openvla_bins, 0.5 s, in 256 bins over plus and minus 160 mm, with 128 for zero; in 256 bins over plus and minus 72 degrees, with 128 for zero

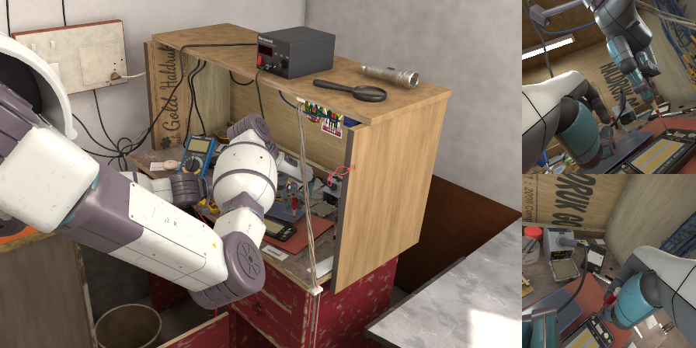R 92 80 1413, 2 84 55, 100 4 -9, 0, tips 22 43 153, 24 69 154, 9 56 79. L 24 67 1493, 71 49 50, -59 81 5, 0, tips 24 -45 133, 27 -72 136, 9 -54 92. Base. Camera 1592, 3 -88 -47

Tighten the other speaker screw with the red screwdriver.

128 124 126 128 127 127 0 128 128 128 128 128 128 128 128 128 128 128 128 128 128 128 0 128 128 128 128 128 128 128 128 128 128 128 128
